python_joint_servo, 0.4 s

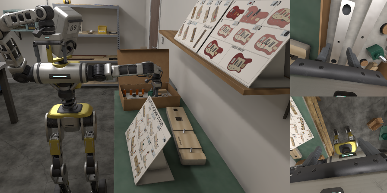R joints 157 6 -104 76 -25 103 -111, 278 22 512, 0 0 -100, 0 -100 0, 110. L joints 139 80 63 79 78 71 -64, -183 633 97, 0 0 -100, -100 -9 0, 50. Torso joints 474. Base. Camera 1296 322 783, -90 14 -42, 14 99 4
right.servo_j([2.733, 0.107, -1.809, 1.329, -0.432, 1.792, -1.931])
right.gripper.move(0.110)
left.servo_j([2.419, 1.404, 1.106, 1.382, 1.369, 1.233, -1.126])
left.gripper.move(0.050)
torso.move(0.474)
base.move(0.000, 0.000, 0.000)

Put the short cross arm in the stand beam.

left.servo_j([2.459, 1.472, 1.182, 1.333, 1.363, 1.114, -1.114])
